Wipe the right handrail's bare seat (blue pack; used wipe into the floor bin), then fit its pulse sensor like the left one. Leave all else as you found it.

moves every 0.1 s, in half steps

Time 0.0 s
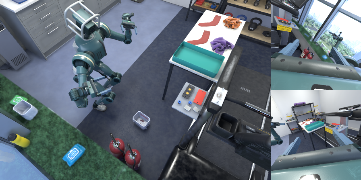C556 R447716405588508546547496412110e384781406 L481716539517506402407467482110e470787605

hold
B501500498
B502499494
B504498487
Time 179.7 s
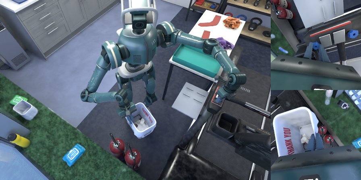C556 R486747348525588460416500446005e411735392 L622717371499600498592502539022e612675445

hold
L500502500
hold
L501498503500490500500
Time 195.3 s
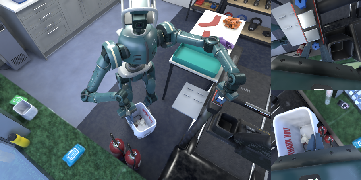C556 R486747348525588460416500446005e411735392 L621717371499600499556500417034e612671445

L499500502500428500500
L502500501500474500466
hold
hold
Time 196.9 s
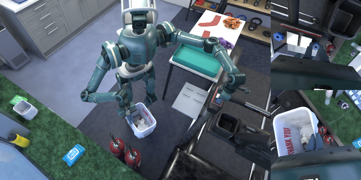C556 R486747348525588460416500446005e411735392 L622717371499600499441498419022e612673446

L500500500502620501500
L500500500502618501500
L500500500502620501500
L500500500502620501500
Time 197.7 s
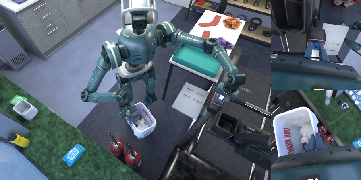C556 R486747348525588460416500446005e411735392 L622717371499600498431500572022e613674445

L500500500502620501500e497494498
L500500500502618501500
L500500500502620501500
L500500500502620501500
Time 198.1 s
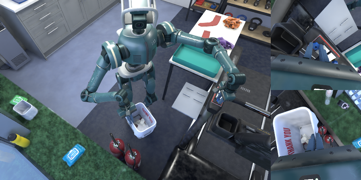C556 R486747348525588460416500446005e411735392 L621717371499600498510502599022e613674446

L500498500502620501500
L500498500500622500500
L500498500500620500500
L500498500501610498500
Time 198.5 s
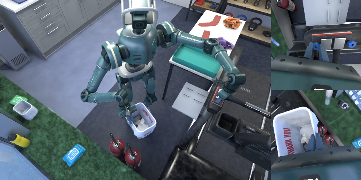C556 R486747348525588460416500446005e411735392 L622717372498600498582502557022e613675446

L498498499501570498500
L498498499500528500512
hold
hold
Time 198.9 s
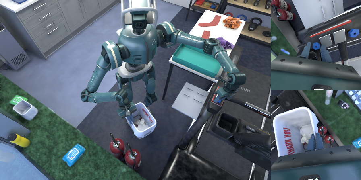C556 R486747348525588460416500446005e411735392 L621717371498600498593502538034e613675445

L502502501501500498500
L502502501501492498500
L500500500500452500500
L499500502500408500500
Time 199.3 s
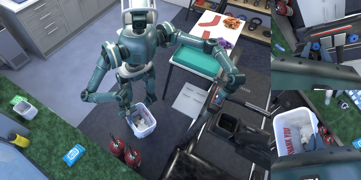C556 R486747348525588460416500446005e411735392 L621717371499600499582502558034e613675445

L500500500500386500500
L502500501500380500500
L500500500500380500500
L500500500500380500500
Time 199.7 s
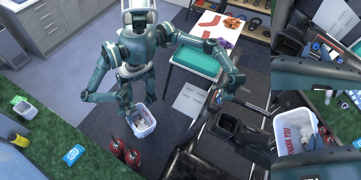C556 R486747348525588460416500446005e411735392 L621717371499600499509501600034e613675445

L500500500500380500500
L500500500500380500500e499490502
L500500500500380500500
L500498500499380497500
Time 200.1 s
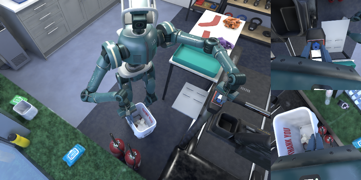C556 R486747348525588460416500446005e411735392 L621717371498600499429500570034e612673445

L499500502501382498500
L499500502500380500500
L500500500500380500500
L502500501498380499500
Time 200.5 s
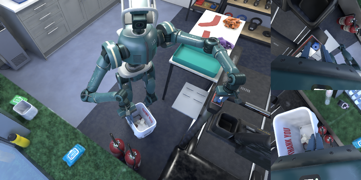C556 R486747348525588460416500446005e411735392 L621717371499600499400499491034e612673445

L500500500498380499500
L500500500500380500500
L500500500500382500500
L500500500500390500500
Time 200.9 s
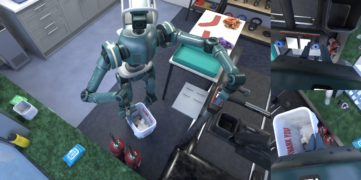C556 R486747348525588460416500446005e411735392 L621717371499600499442498418034e612673445

L500500500500428500500
hold
hold
hold
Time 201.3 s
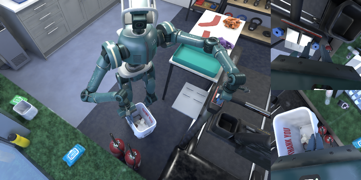C556 R486747348525588460416500446005e411735392 L621717371498600499461498408034e612673445

L502500501500452500500
L502500501501402498500e497490501
L500500500501380498500
L498498499498382499500
